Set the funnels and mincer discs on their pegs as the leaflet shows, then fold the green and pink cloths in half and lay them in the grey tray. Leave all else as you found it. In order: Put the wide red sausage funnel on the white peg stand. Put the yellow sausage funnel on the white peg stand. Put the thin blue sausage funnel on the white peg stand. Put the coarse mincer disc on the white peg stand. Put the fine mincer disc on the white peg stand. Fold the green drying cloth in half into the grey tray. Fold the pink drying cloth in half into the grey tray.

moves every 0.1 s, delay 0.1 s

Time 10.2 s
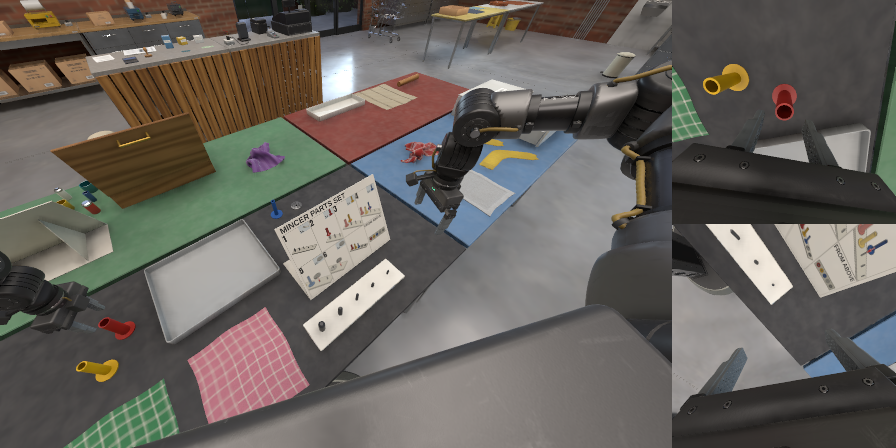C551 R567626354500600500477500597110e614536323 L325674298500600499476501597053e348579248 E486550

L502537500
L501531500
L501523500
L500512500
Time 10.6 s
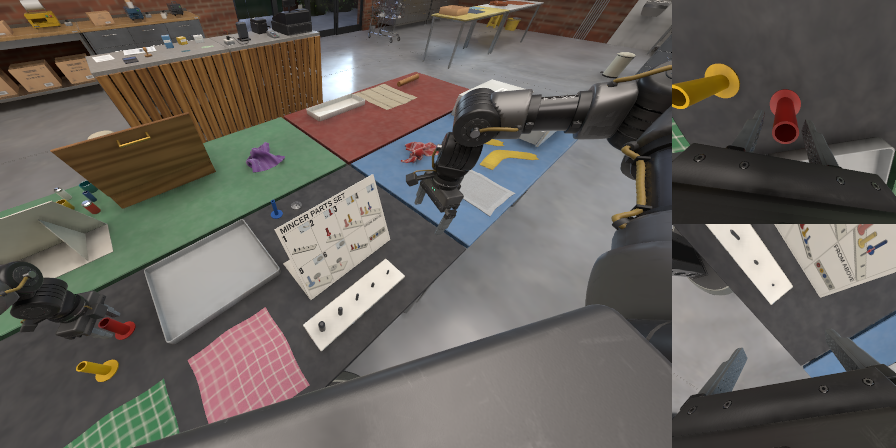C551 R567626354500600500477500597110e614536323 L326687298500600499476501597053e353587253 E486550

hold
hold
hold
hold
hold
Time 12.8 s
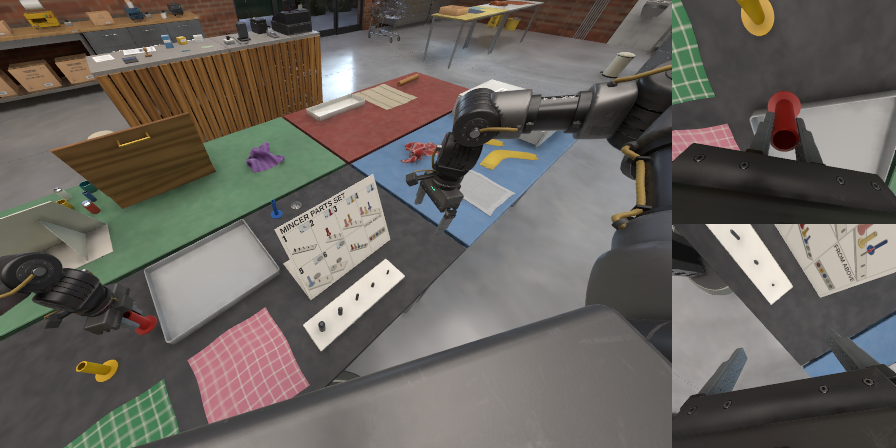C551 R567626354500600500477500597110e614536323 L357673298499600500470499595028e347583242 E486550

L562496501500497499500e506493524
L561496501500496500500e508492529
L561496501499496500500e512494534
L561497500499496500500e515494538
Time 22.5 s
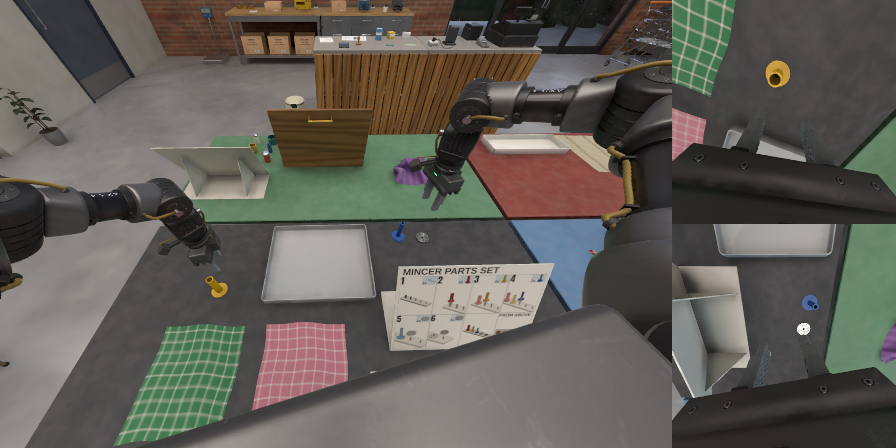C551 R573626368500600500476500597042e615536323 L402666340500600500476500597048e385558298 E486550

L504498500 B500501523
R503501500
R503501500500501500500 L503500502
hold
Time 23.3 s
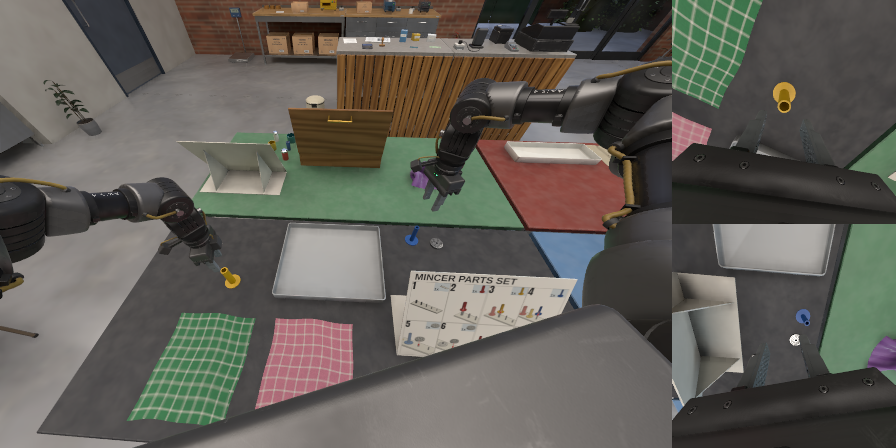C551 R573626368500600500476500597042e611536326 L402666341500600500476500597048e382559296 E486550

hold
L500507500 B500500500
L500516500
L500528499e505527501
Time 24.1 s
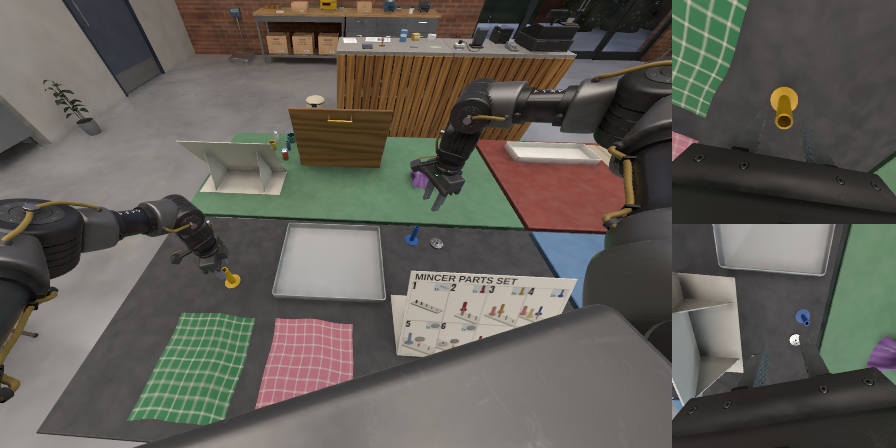C551 R573626368500600500476500597042e611536326 L402681341500600500476500597048e385570296 E486550

L500523500
L501512500
hold
hold
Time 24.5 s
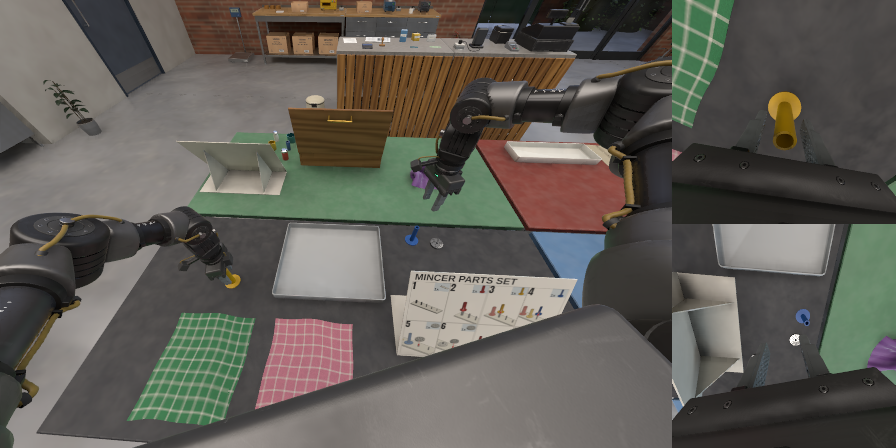C551 R573626368500600500476500597042e611536326 L402690341500600500476500597048e389579297 E486550

hold
hold
L500500500500500500469
hold
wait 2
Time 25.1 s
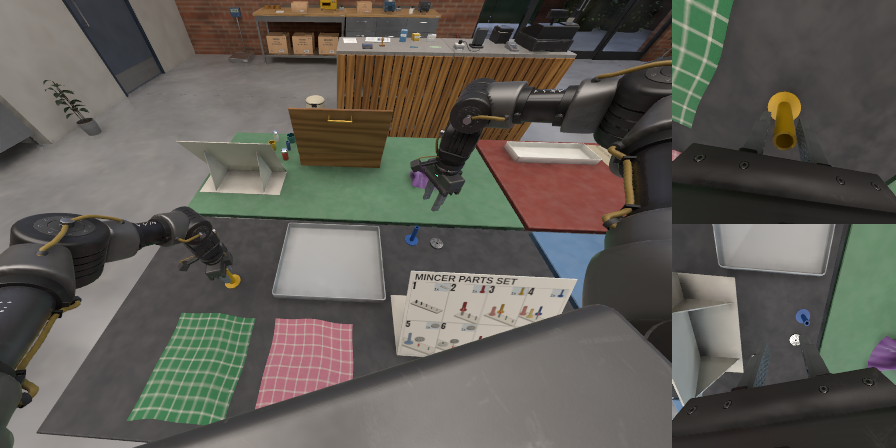C551 R573626368500600500476500597042e611536326 L402690341500600500476500597029e389579297 E486550

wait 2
R500501500 L500500500500500500492
R502507503
R503515506
R506530512
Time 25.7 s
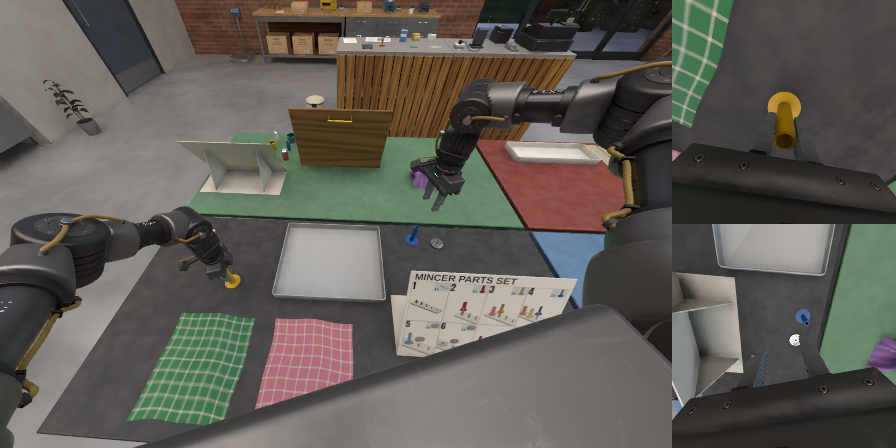C551 R573627369500600500476500597042e611537326 L402690341500600500476500597023e389579297 E486550

R509541518
R511550521
R511552523
R511553522
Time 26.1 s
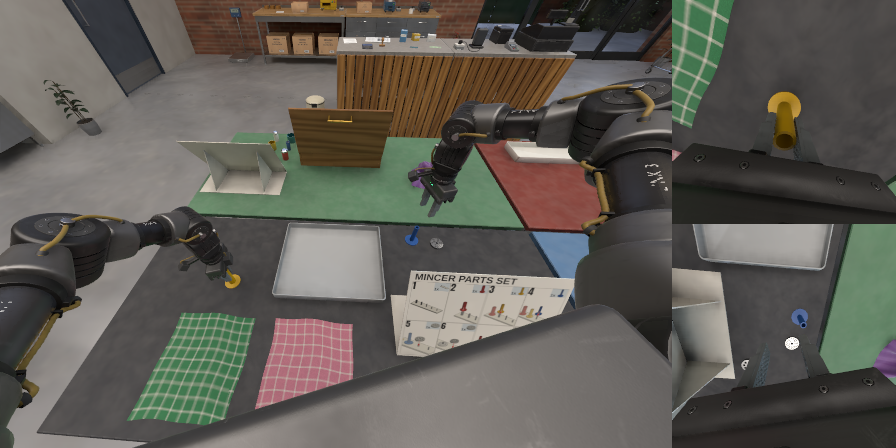C551 R576642375500600500476500597042e607546330 L402690341500600500476500597023e389579297 E486550

R511553522e476534513
R511551521e475538510
R510548520e474542507
R507539514
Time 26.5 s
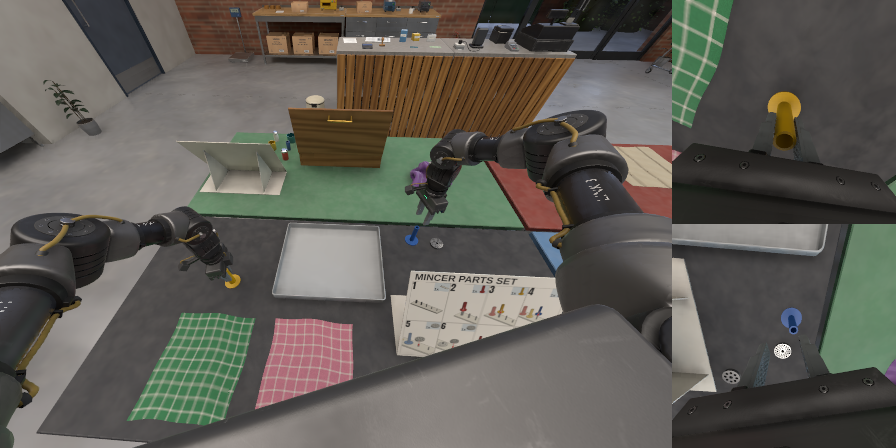C551 R581662383500600499476501597042e598559334 L402690341500600500476500597023e389579297 E486550

R504526508
R501512504
hold
R499500500
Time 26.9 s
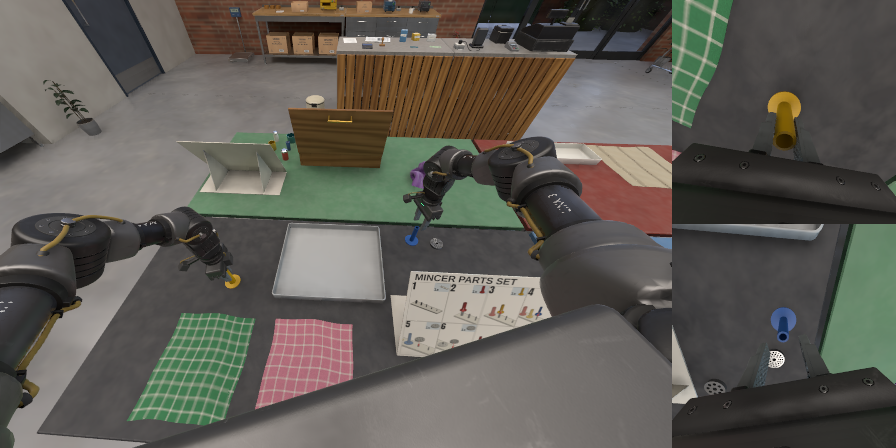C551 R583674387500600500476500597042e591571335 L402690341500600500476500597023e389579296 E486550

hold
hold
R498507500
R497515499
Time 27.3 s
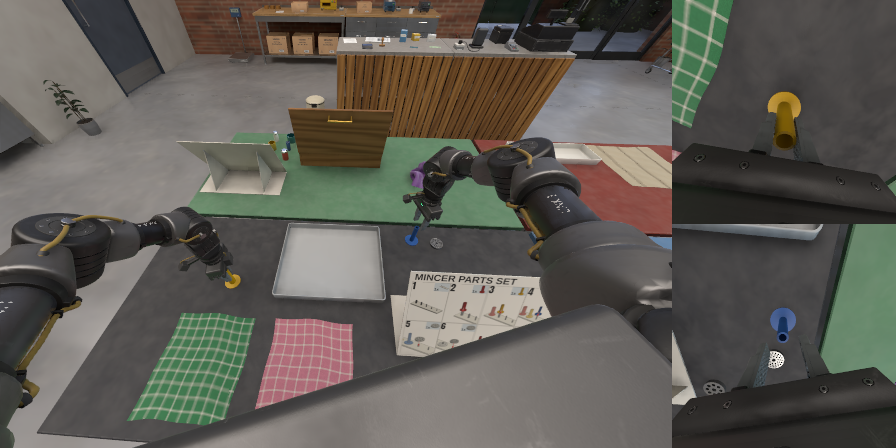C551 R583675387500600500476500597042e591571335 L402690341500600500476500597023e389579297 E486550

R497527499
R498533499
R499532500
R500523500
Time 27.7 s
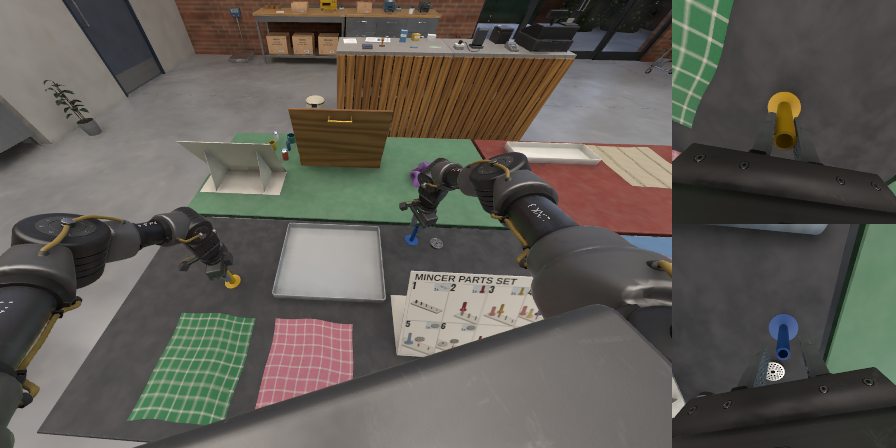C551 R582685387500600500476500597042e586579335 L402690341500600500476500597023e389579297 E486550

R500512500
hold
hold
hold
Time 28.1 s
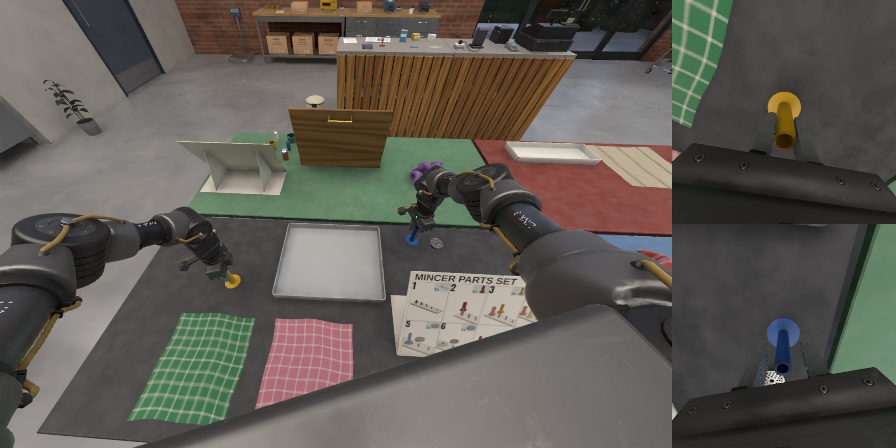C551 R582690387500600500476500597042e581585335 L402690341500600500476500597023e389579297 E486550

R501500500500500500468
hold
hold
hold
hold
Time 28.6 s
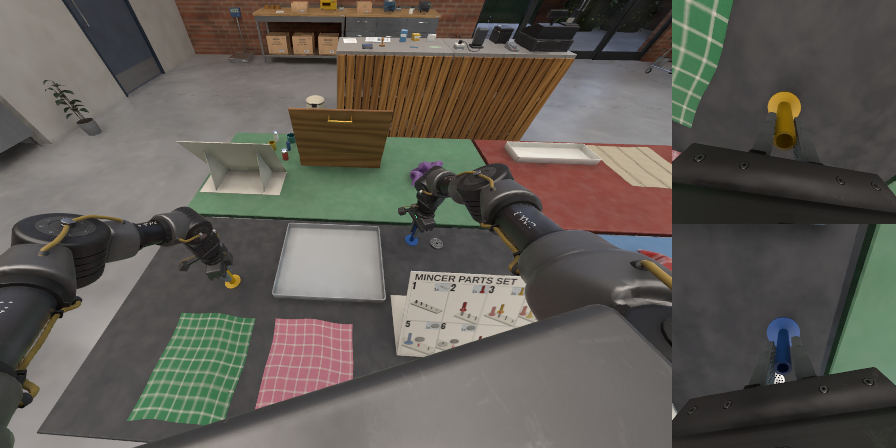C551 R582690387500600500476500597018e581585335 L402690341500600500476500597023e389579297 E486550

hold
R500495500500500500493 L500495499
R500488500 L500488499
R498476498 L503476499
R496463494 L511463496500501500500
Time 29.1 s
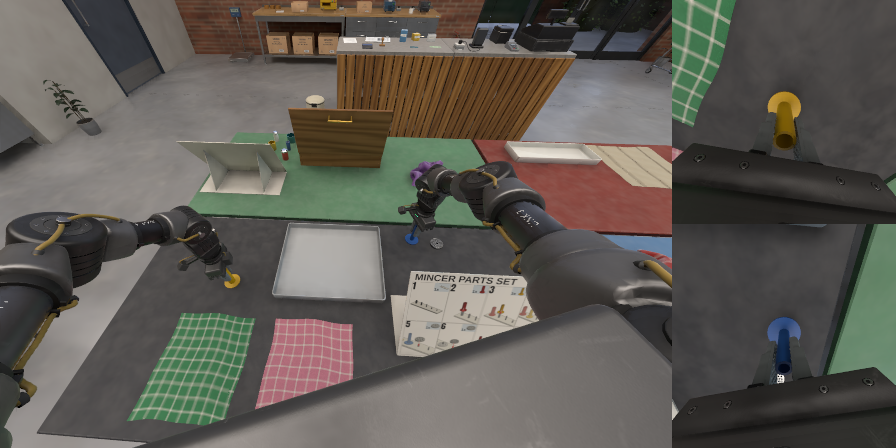C551 R582688387500600500476500597017e583583335 L402688341500600500476500597023e388577296 E486550

R490456487 L524462491500505500500
R482459476e533461496 L539474485500509500500e501478505
R475464468 L551487481500511500500e512488510
R472468464 L555493481499512500500
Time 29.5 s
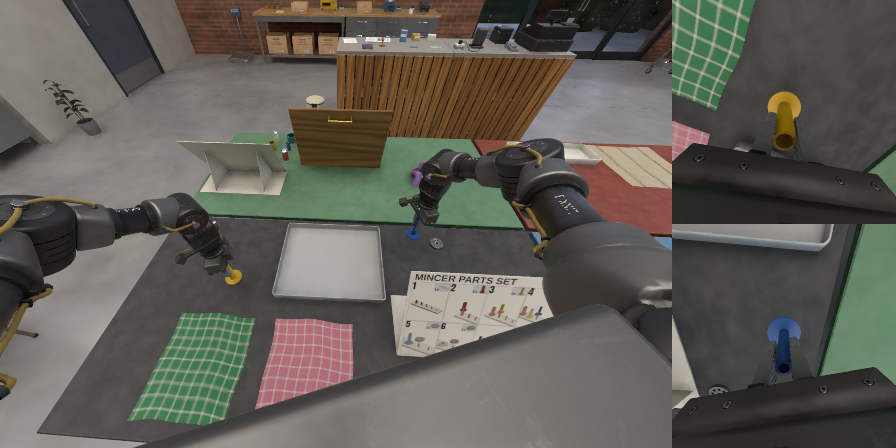C551 R578673382500600501476499597017e596568334 L411675338500600501482499598023e385568297 E486550

R470470463 L555494481499512499500
R469470462 L556495481500513499500
R469471461 L556495480500512500500
R470470461 L556494480500512500500e534500515
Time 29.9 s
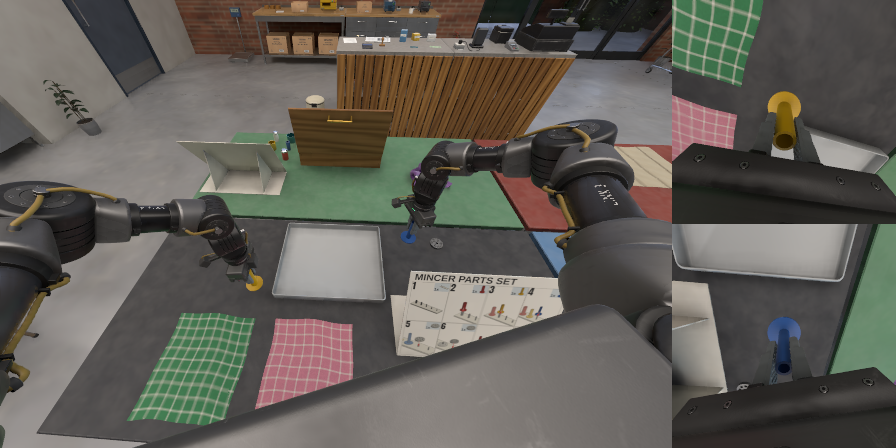C551 R566660368500600501476499597017e604559331 L432673330500600500499500600023e393566301 E486550

R470471462 L555494480500512500500e537498515
R470471462 L556494481500513500500e540499514
R470472462 L555495481499512500500e541501512
R469471462e485480506 L555495481499512500500e543501510
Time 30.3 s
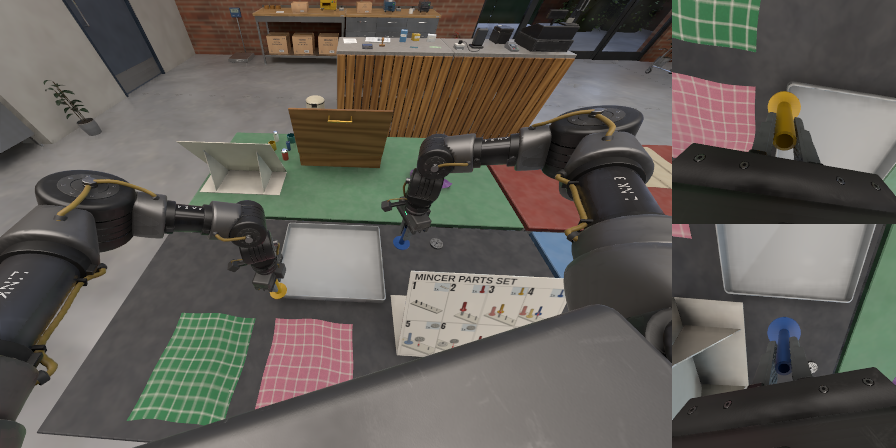C551 R554649354500600501476499597017e604553332 L455670322500600500516500599023e407566307 E486550

R468470462e478472508 L555495480500512500500e547500509
R469471462e474470508 L555494480500512500500
R469471461e472472508 L555494480500512500500
R471472462e469468507 L553494481500512499500
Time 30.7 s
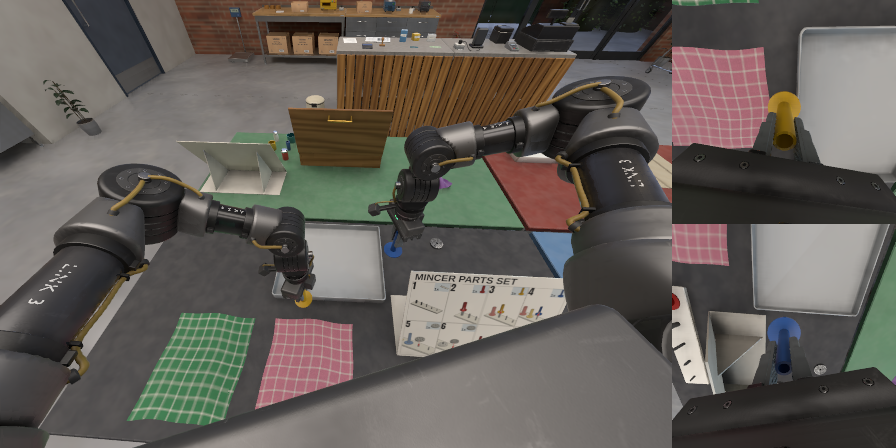C551 R542636339500600501476499597017e597543334 L476668314500600500532500595023e426566310 E486550

R475476469e470469505 L545495484500510499500
R482483477 L533497488500508500500
R489490486 L519498493
R495496494 L508499498500502500500
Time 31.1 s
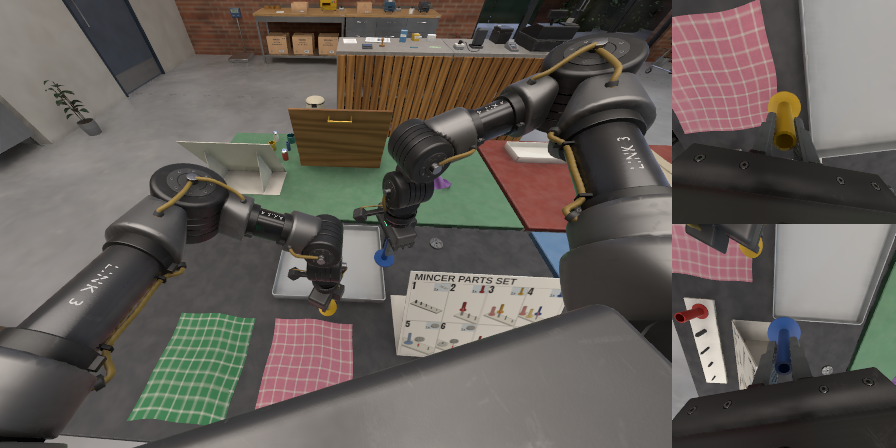C551 R532627327500600501476499597017e586533336 L494667307500600500545500589023e442566311 E486550

L502500500
hold
hold
hold
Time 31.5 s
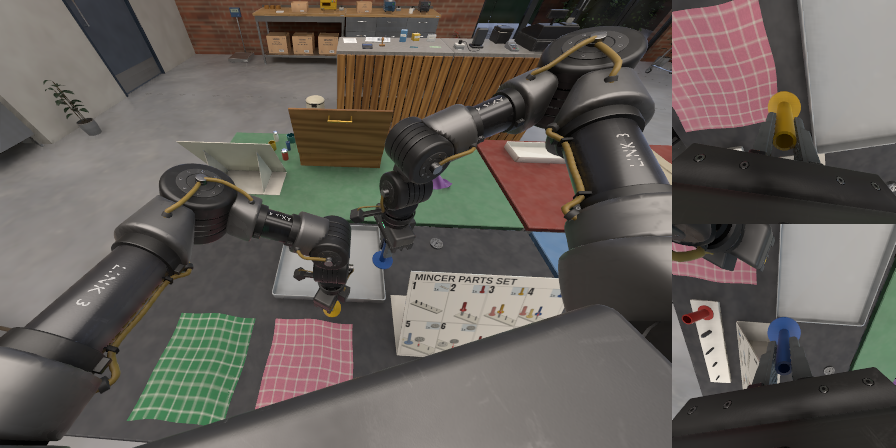C551 R531626325500600500476500597017e585532336 L497666307500600500546500589023e444566310 E486550

B498500504
B496500510
B492500518
R499499499 B489500526
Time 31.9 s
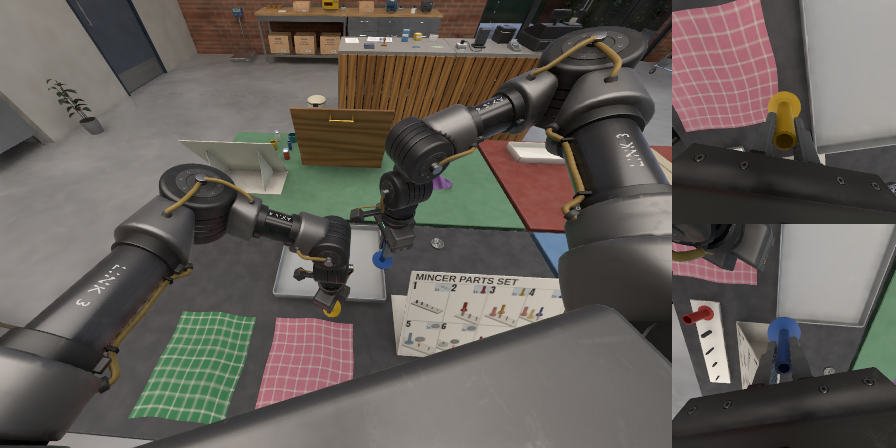C551 R531627325500600500476500597017e585532336 L496666306500600500546500589023e444566310 E486550

R498499499 B486500534
B484499541
L499499499 B480499547
B477499553
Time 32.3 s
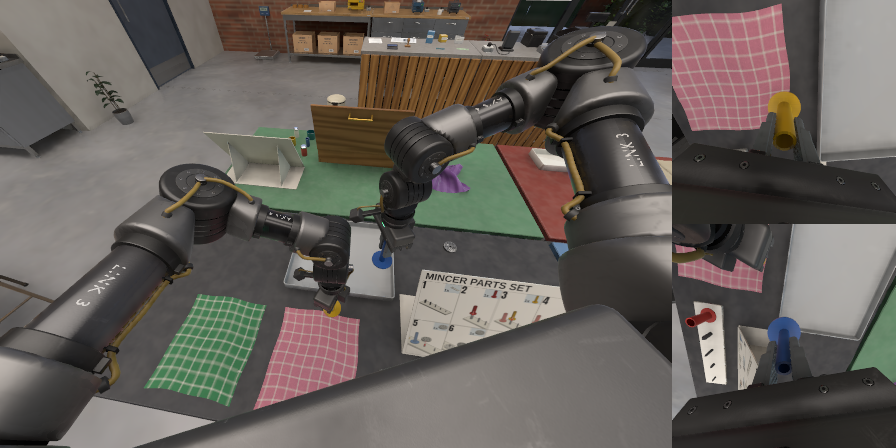C551 R531626326500600500476500597017e585532336 L496666307500600500546500589023e444566310 E486550

B475499558
R500499498 B473498564
R499499499 L499500499 B471498568
B469498571
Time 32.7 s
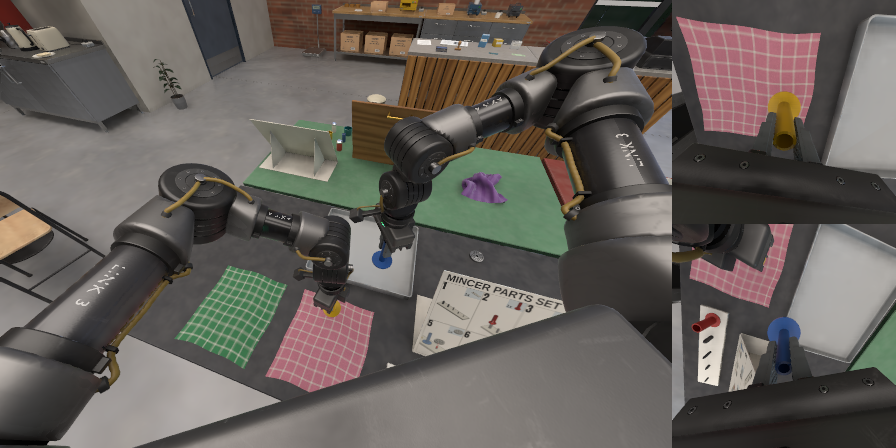C551 R531626325500600500476500597017e585532336 L496666306500600500546500589023e444566310 E486550

B468498575
B467497579
B465497582
B464497583
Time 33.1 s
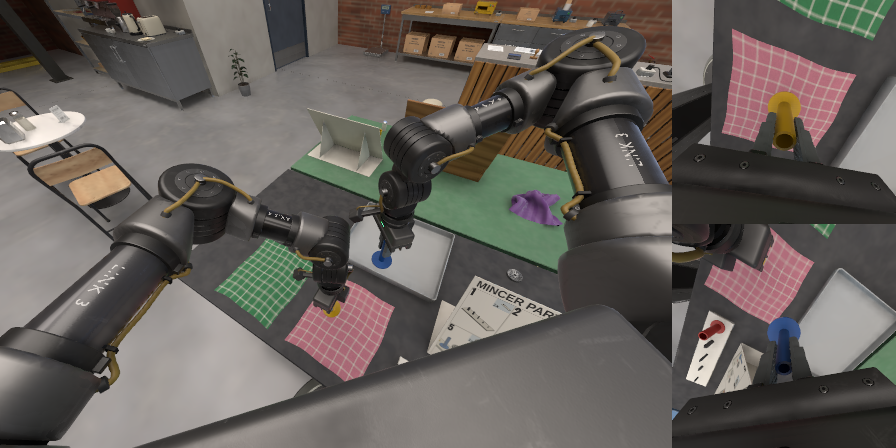C551 R531626326500600500476500597017e585532336 L496666306500600500546500589023e444566310 E486550

B464497582
B463497585
B464497583
B465497582
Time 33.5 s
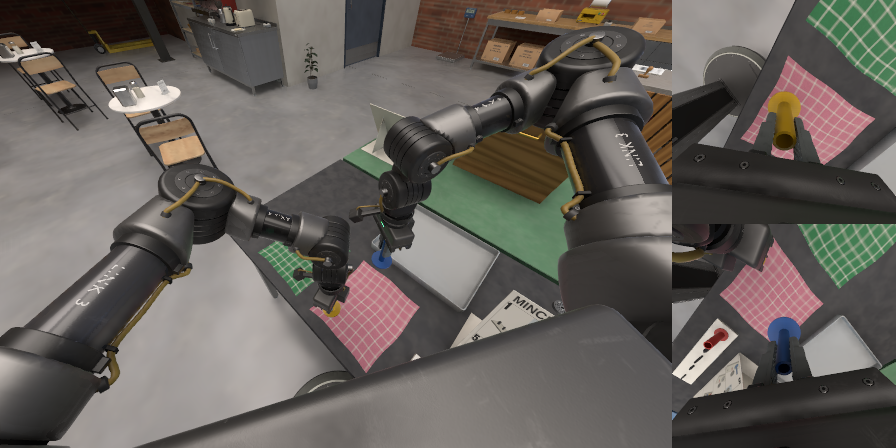C551 R531626326500600500476500597017e585532336 L496666306500600500546500589023e444566310 E486550

B465497580
B466497578
B467497575
B469497572
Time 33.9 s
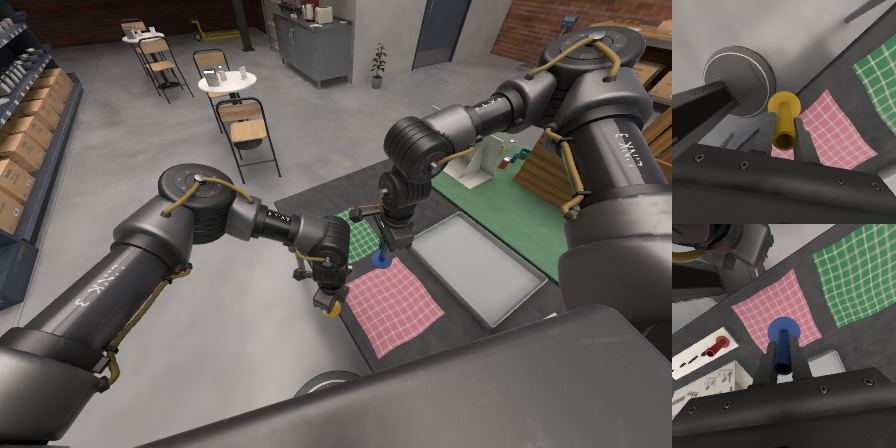C551 R531626326500600500476500597017e585532336 L496666306500600500546500589023e444566310 E486550

B470497567
B473498562
B475498557
B477498552
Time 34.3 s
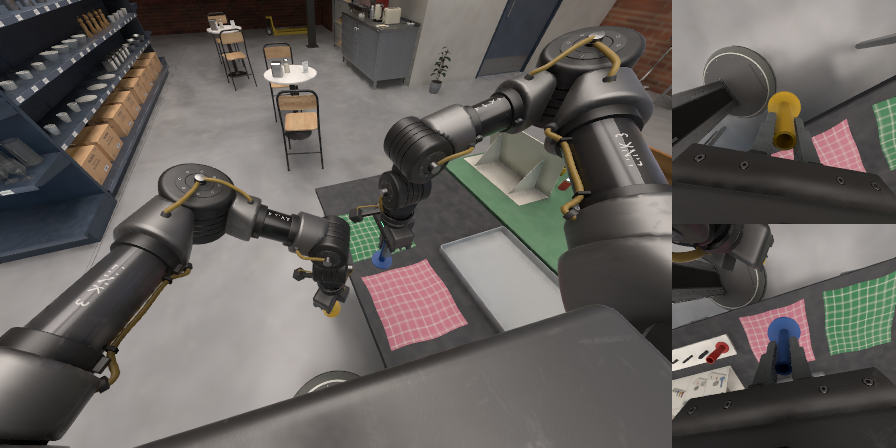C551 R531626326500600500476500597017e585532337 L496666307500600500546500589023e444567310 E486550

B479498547
B483498540
R501500500 B486499533
L501500501 B488499527
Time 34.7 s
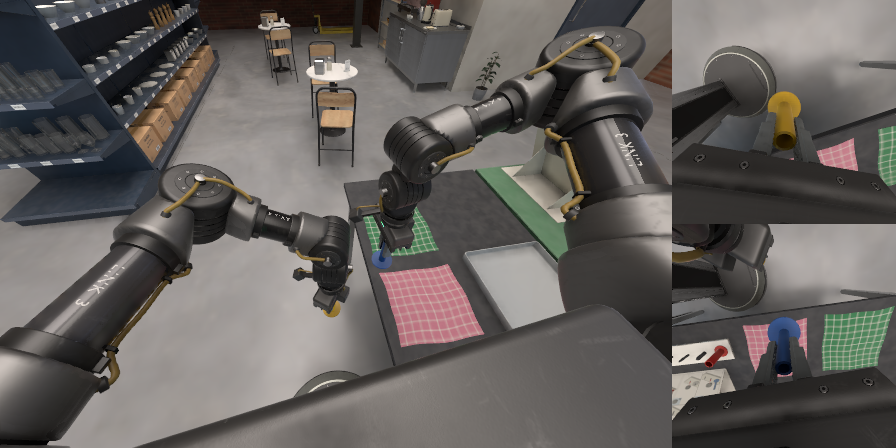C551 R531626326500600500476500597017e585532337 L496666307500600500546500589023e444567311 E486550

B491499521
R501500500 B495499515
R501500500 L501500500
B498499499
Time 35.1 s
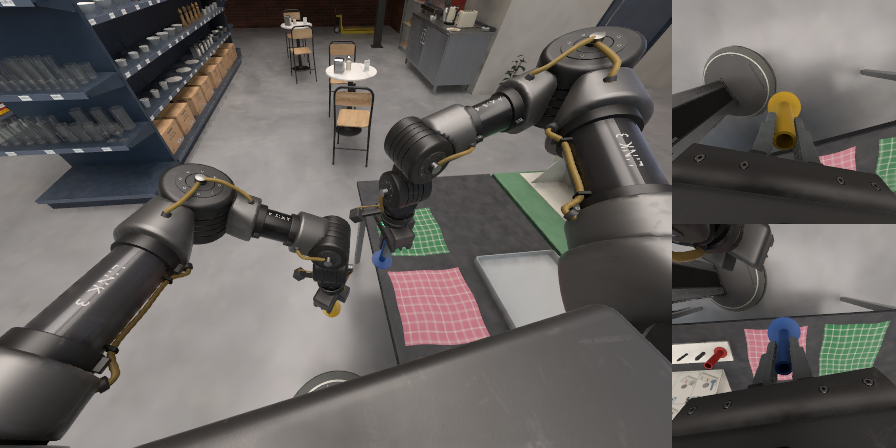C551 R531626326500600500476500597017e585532337 L496666307500600500546500589023e444567311 E486550

B496499489
B492499478
B489499466
R502499497 B486499456
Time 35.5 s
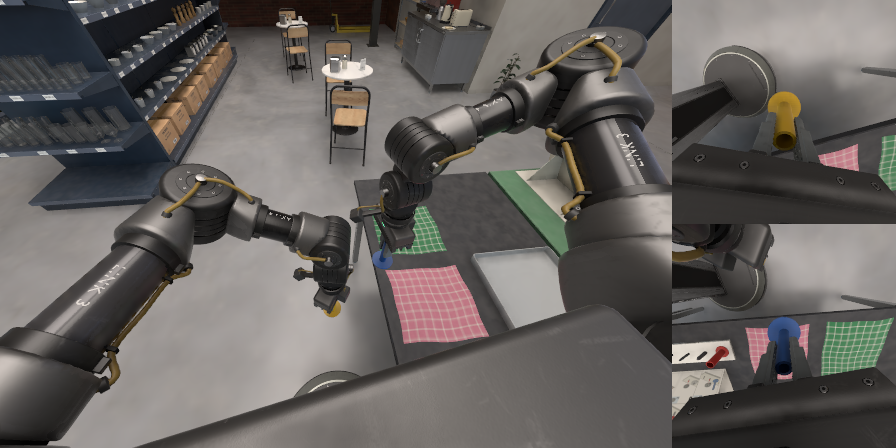C551 R531627325500600500476500597017e586532335 L497667306500600499546500589023e445566309 E486550

L502499498 B483500446
R502500499 B480500437
B477501429
B475501421
